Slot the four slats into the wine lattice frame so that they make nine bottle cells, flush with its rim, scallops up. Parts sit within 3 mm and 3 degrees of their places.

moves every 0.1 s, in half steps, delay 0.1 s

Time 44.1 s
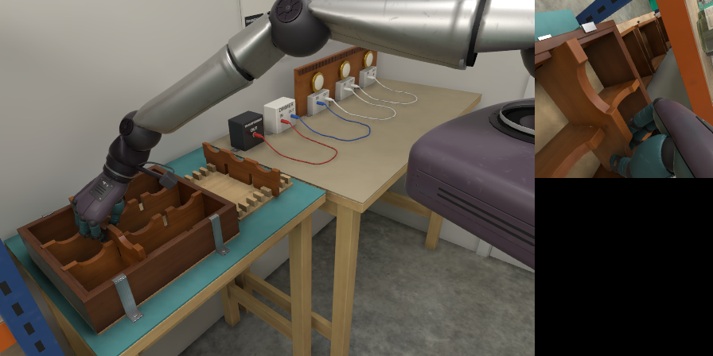C531 R409619401471592528445508417008t515533625i521557626m504555626r487552622l472552609e513524404

R504516498
R503526500
R503528500
R503526500
hold
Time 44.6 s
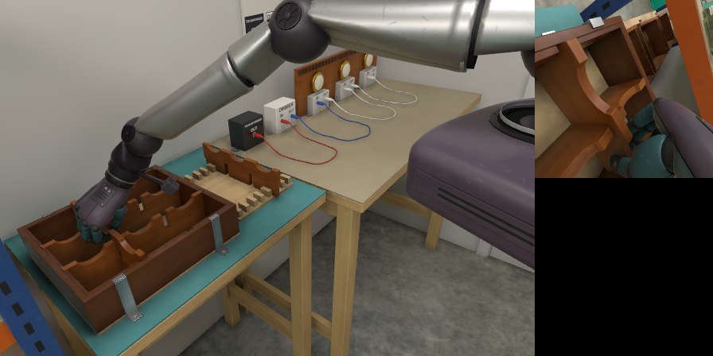C531 R409623401471591529445509417008t515533625i521557626m504555626r487552622l472552609e512527403

R503508500
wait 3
R503498500t499508498i500495498m500499500r500499499
Rt500503499i500498499r500499500
R503494500t500499500i500501500m500501500r500501500l500501500
R503488500t500497500i500503500m500503500r500503500l500504500
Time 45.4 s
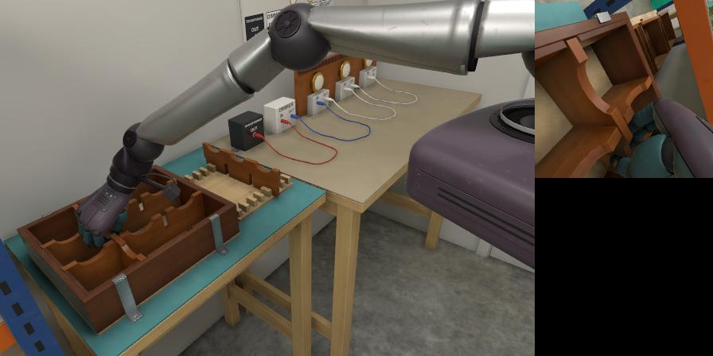C531 R409625401471591529445509417009t516532625i522557626m504555626r487552622l472552609e512529403

R503460500t500495500i500505500m500506500r500505500l499506500
R504430501t500484499i500518499m500514499r500519500l499518501
R512396508500502500500t500488499i500516499m500514499r500516500l499517501
R523384520t499493500i499511500m500513500l502513500
R545404549m500507500r500507500l501509499
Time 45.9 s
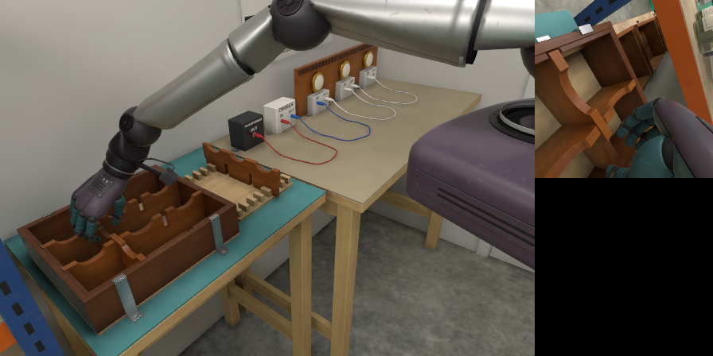C531 R409615402471591529445509417038t516519624i522573625m504569625r487569622l471569610e513521405

R570438578499502502500
R587470601t500501500i500499500
R597488612
R600496614499502502500
R600498614499502502500
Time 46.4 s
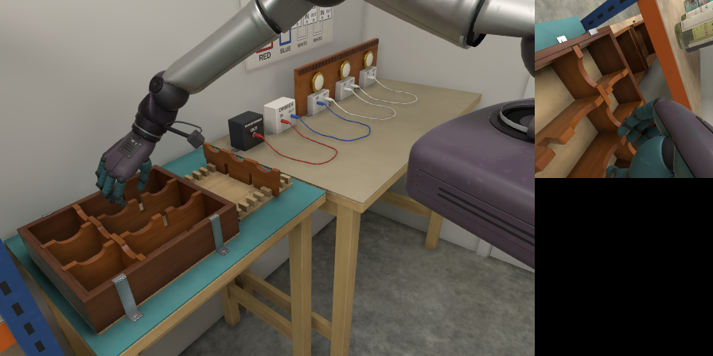C531 R423605418470591529444508417039t515520625i521574626m504574625r487574622l472576609e524508417

R600500614499502502500
R600500614499502502500
R600500614499502502500e582500557
R600500614499504502500
R600500614
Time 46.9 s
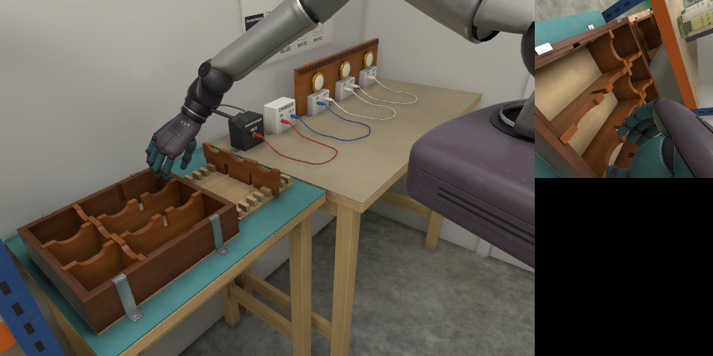C531 R442605440469591529443506418039t515520625i521574626m504574625r487574622l472576609e541506431

R600500614499502502500
R600500614499502502500
R598500616497502503500
R600502614
R595504608499502502500
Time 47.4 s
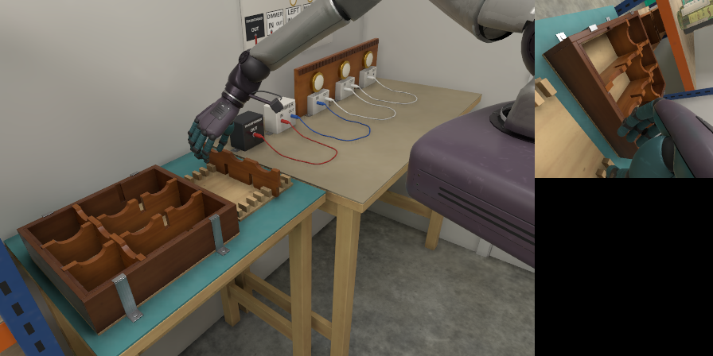C531 R461605462469591528441505419039t515520625i521574626m504574625r487574622l472576609e557508440

R578516588
R556528561
R531528534500502500500
hold
hold
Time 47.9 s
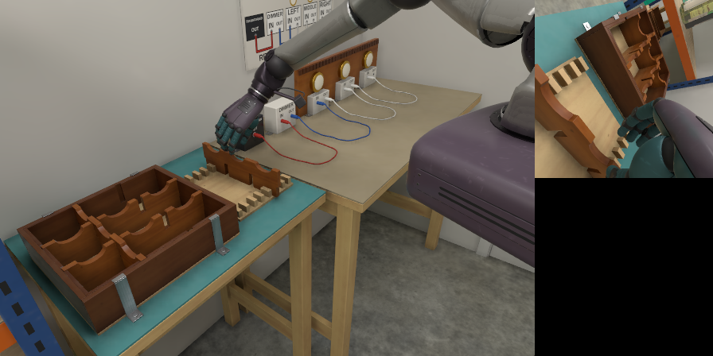C531 R473609476468591528441504420039t515520625i521574626m504574625r487574622l472576609e566514444

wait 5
R500498497
hold
hold
hold
hold
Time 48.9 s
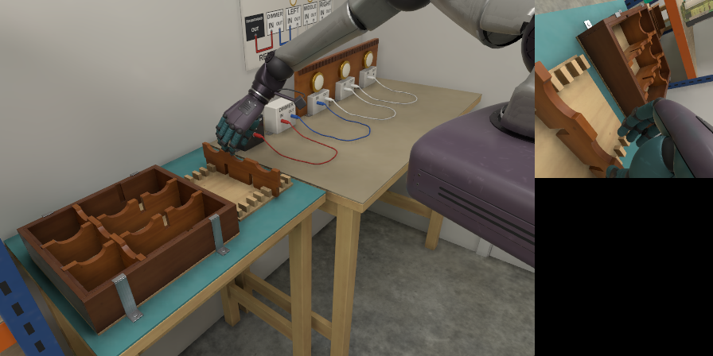C531 R473610477469591528440504420039t515520625i521574626m504574625r487574622l472576609e566515444

R501514498t500506500i500493500m500495500r500494500l500494500
R501530498
R501544498i500493500r500494500l500494500
R503546500t500505500i500493499m500495500r500494500l500495500
R503546500t500504500i500493500m500495500r500494500l500495500
R503546500t500505500i500494500m500495500r500494500l500495500
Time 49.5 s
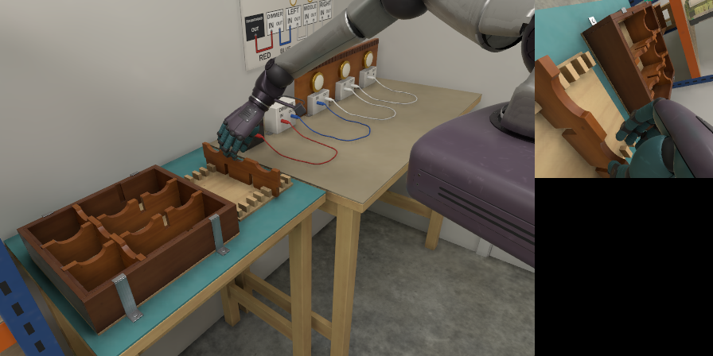C531 R473615477469591528440504420026t515526625i521566626m504569625r487567622l472569609e565519444

R503546500t500505500i500495500m500495500r500494500l500495500
R501542498t500505500i500494500m500495500r500494500l500495500
R501530498t500505500i500494500m500495500r500494499l500495500
Rt500505500m500495500r500494499l500495500
Rt500500499i500499499m500495500r500494500l500495500
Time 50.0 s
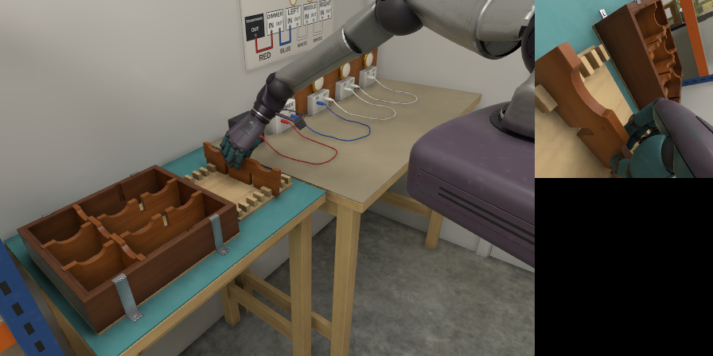C531 R473624477469591528440504420012t515532625i521558626m504561625r487557622l472561609e563526444

Rt500500499m500495500l500495500
Rm500495500r501500500l500495500
Rm500495500l500496500
Rt500504499i500498499m500500499r500498499
Rt501509498i500495499m500499499r500499499
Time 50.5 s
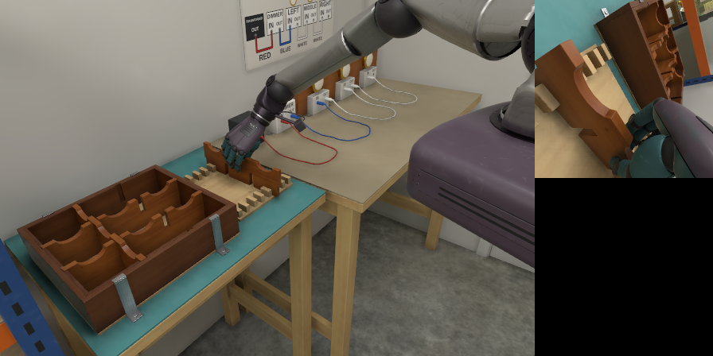C531 R473625477469591528440504420010t515531624i521557625m504555626r488554622l472554609e563527444

Rt501512497i500494498m500499498
Rm500497498r500499500
Ri499494498r500499500l500499500
hold
R501488498r501498499
R503468500i500494498
R503440500
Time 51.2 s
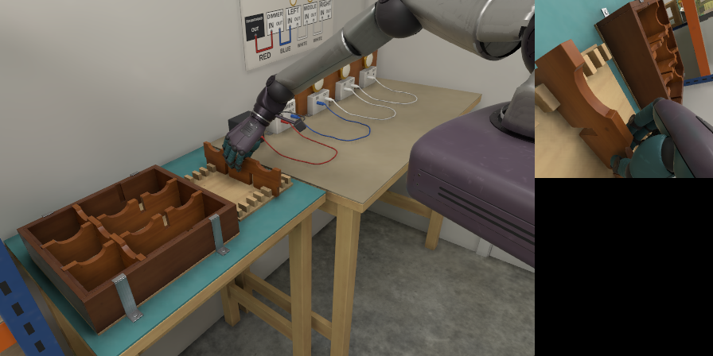C531 R473625477469591528440504420008t515533624i520557625m504555625r487553622l472552609e563527444

R503414500
R500392494
R495374488
R479378469500498500500
R454404440
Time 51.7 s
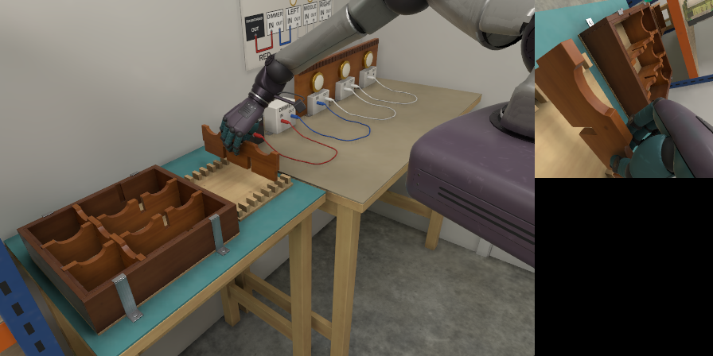C531 R473609477469591528440504420008t515533624i521557626m504555625r488553621l472552609e566515444

R432440413500496500500
R417468394503496500500
R410486386
R409494382503496500500
R409496382e420482458
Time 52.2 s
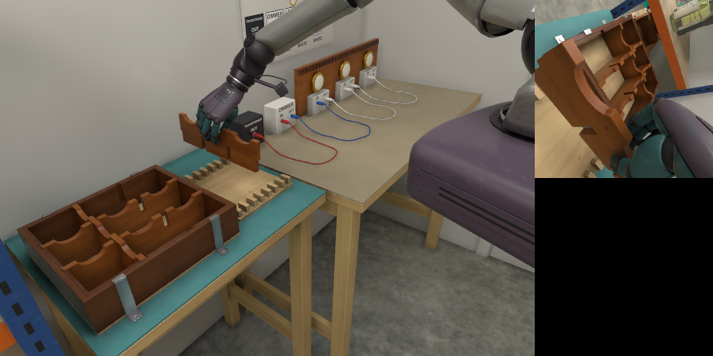C531 R460597462468590528442505419008t515533624i521557626m504555625r488553621l472552609e560503439

R409496382503496500500e416486454
R409496382
R407496384503496500500
R409498385
R413500389503496500500
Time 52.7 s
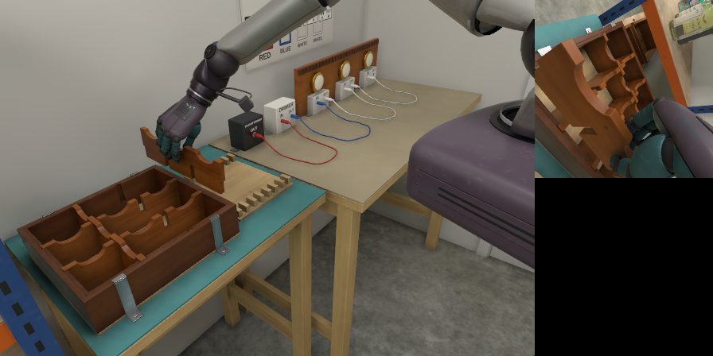C531 R441597439468590529444507418008t515533624i521557626m504555625r488553621l472552609e544500431

R427510404
R449526430
R473532461
hold
R498510493
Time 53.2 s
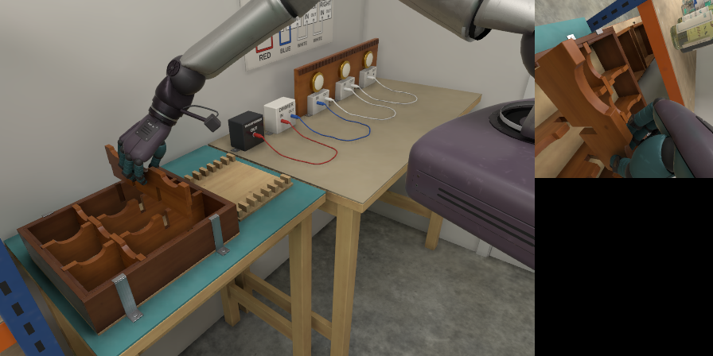C531 R428600423468590530445508417008t515533624i521557626m504555625r488553621l472552609e531503422

hold
hold
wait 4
R506496500
hold
Rt499511497m501498500r500499500
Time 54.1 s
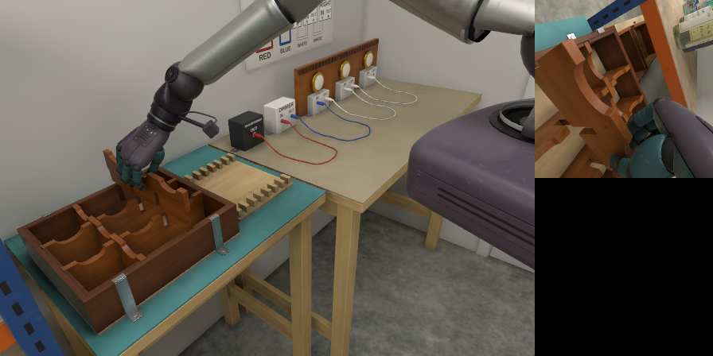C531 R427602422468590530445508417008t515533624i521557626m504555625r488553621l472552609e530504422

hold
hold
R501500498501504496500
R501502498500506494500
R500504497498506493500
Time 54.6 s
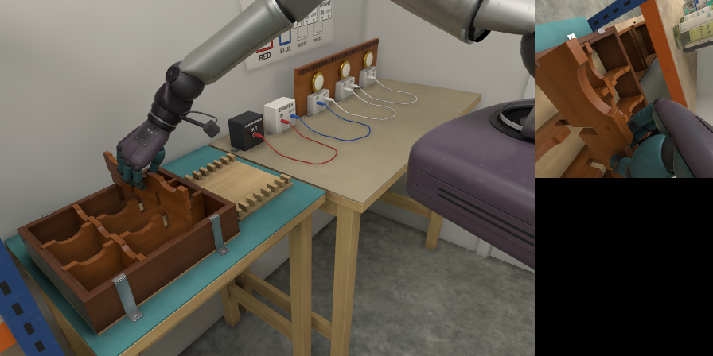C531 R427602422468590530445508417008t515533624i521557626m505556626r488554622l472552609e530504422

R501504498
R503506500
R503510500t500510497r500497499
R504516498
R504522498
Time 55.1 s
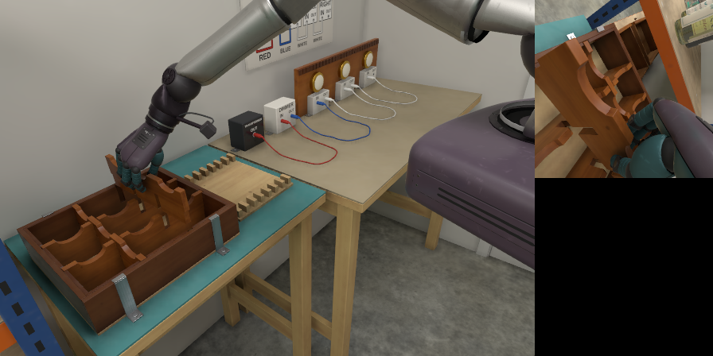C531 R427603422472591530443509418008t515533624i521557626m505555626r488553622l472552609e528505420

R504528498
R503532500
R503528500
R503522500
hold
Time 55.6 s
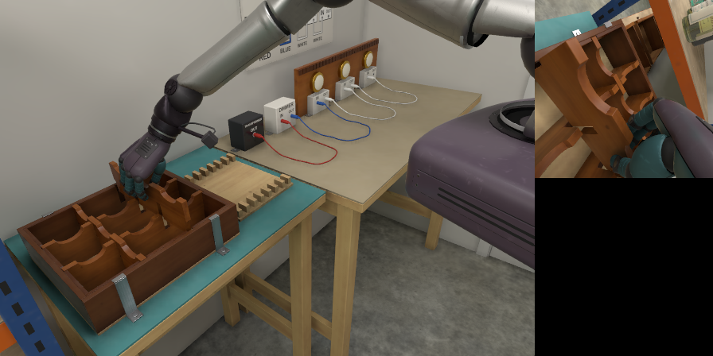C531 R427609422472591530443509418008t515533624i521557626m505555626r488553622l472552609e528509421

hold
hold
hold
R504500498502500501500
R504502498502498504500
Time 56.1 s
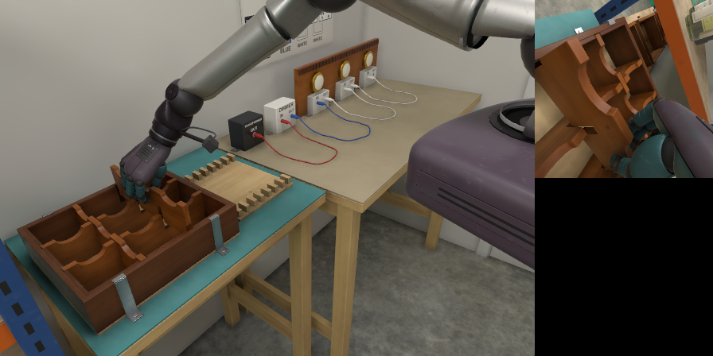C531 R427611422472591530443509418008t515533624i521557626m505555626r488553622l472552609e527510421

R504506498
R504510498
R503512500
R503512500
R503512500
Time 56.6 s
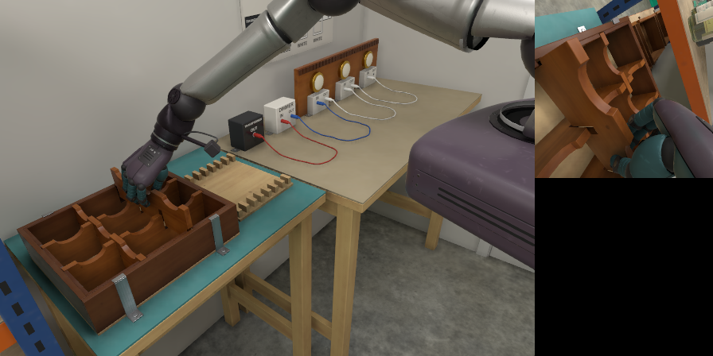C531 R427613422470591530444509418008t515533624i521557626m505555626r488553622l472552609e528512422

R503510500
hold
R503502500
hold
hold
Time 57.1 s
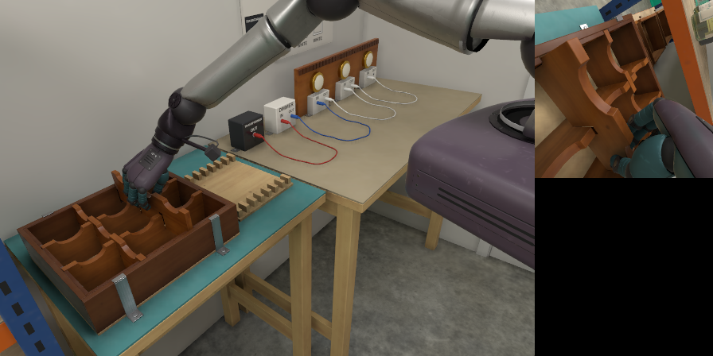C531 R427615422470591530444509418008t515533624i521557626m505555626r488553622l472552609e527514422

hold
R503498500
R503500500502500501500
R503504500
R504508498
R504512498
R503514500
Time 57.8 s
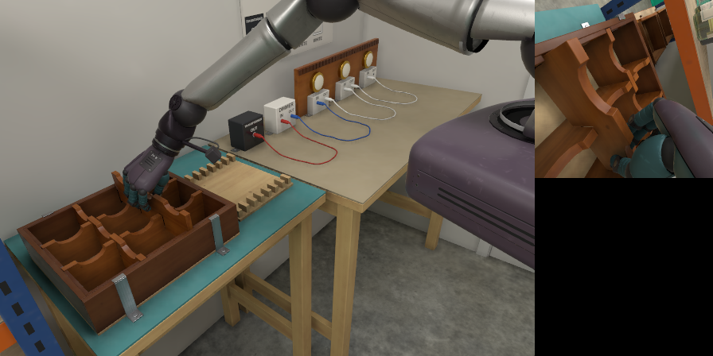C531 R427616422470590531444509418008t515533624i521557626m505555626r488553622l472552609e527514422

R503516500
R503514500
R504510498
hold
hold
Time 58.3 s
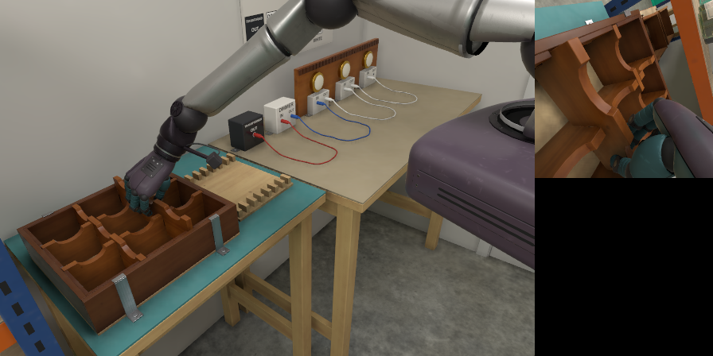C531 R427619422470590531444509418008t515533624i521557626m505555626r488553622l472552609e527517422

hold
R501502498
R501506498502502501500
R501516498
R501526498m500497499r500497498
R503530500
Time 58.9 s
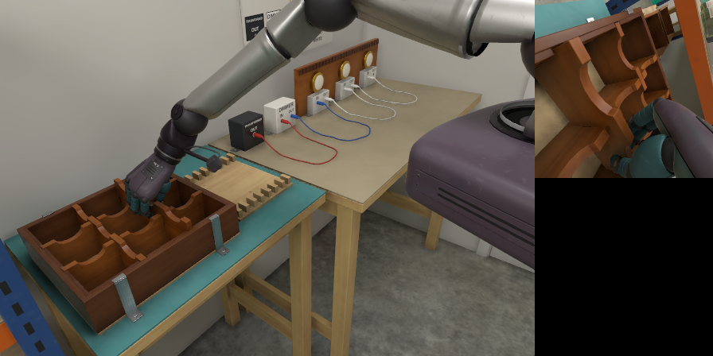C531 R427621422470590531443509418008t515533624i521557626m505555626r488553622l472552609e527518422

R503526500
R503516500
hold
hold
hold
